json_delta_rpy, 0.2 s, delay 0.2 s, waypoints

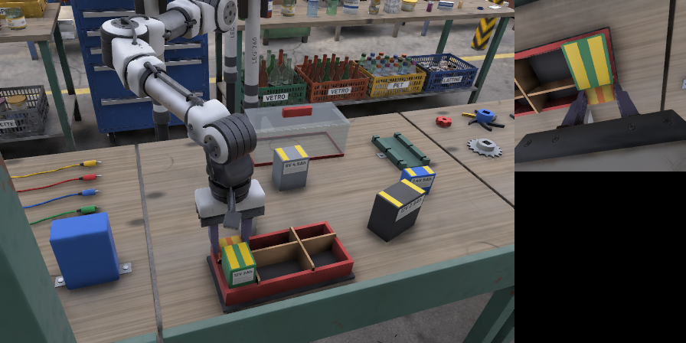R 848 -110 868, 1 1 -100, 2 -100 0, 46. Base. Camera 1349 -242 1413, -76 27 -59, 30 95 4

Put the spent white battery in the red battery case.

{"arm": {"position": {"x": 0.1, "y": -0.2, "z": 5.0}, "rotation": {"roll": 0.0, "pitch": 0.2, "yaw": 0.4}, "grip": 0.54}, "base": {"forward": 0.5, "left": -0.1, "turn_left": 0.0}}
